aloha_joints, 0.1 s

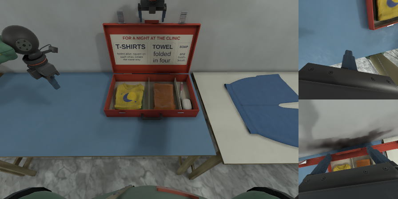R joints 110 24 -105 88 -98 71 66, 936 -11 418, 47 0 -88, 0 -100 0, 110. L joints 79 81 -77 129 -91 92 18, 562 424 271, 0 0 -100, -50 -86 0, 0. Torso joints 712. Base. Head 0 50. Camera 140 5 686, 64 0 -77, 0 -100 0
[1.375, 1.405, -1.351, 2.258, -1.585, 1.611, 0.321, 0.00, 1.920, 0.422, -1.834, 1.537, -1.702, 1.245, 1.156, 1.00, 0.712, 0.000, 0.000, 0.000, -0.001, 0.871]

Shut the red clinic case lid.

[1.375, 1.406, -1.351, 2.259, -1.585, 1.610, 0.322, 0.00, 1.910, 0.419, -1.836, 1.528, -1.710, 1.237, 1.155, 1.00, 0.712, 0.000, 0.000, 0.000, -0.001, 0.871]
